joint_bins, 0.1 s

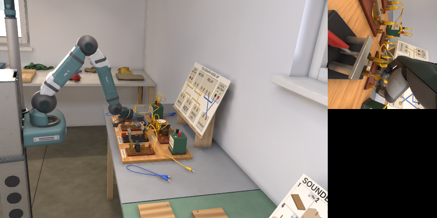R joints 0 31 132 -44 -62, 598 -25 86, 56 -54 -63, 71 71 3, 0, tips 17 36 107, 18 56 110, 7 45 63. Torso joints 649. Base. Camera 38 -1443 755, 39 86 -33, 92 -39 7

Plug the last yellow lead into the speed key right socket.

128 129 128 128 128 0 128 128 128 128 128 128 128 128 128 128 128 128 128
